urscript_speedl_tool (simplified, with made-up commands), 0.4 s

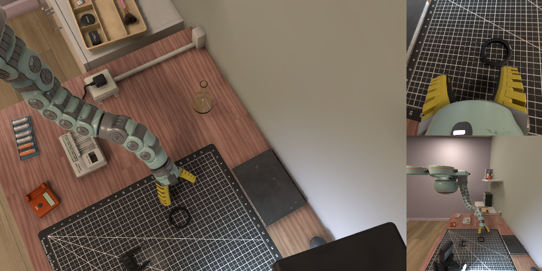R -39 1262 338, 47 74 -48, -71 0 -70, 73. Camera 2144, 2 92 38, 100 -3 0

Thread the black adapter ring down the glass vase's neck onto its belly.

speedl(in_tool([0.085, 0.056, -0.001, 0.00, 0.00, 0.00]), a=5)
rq_move(45)
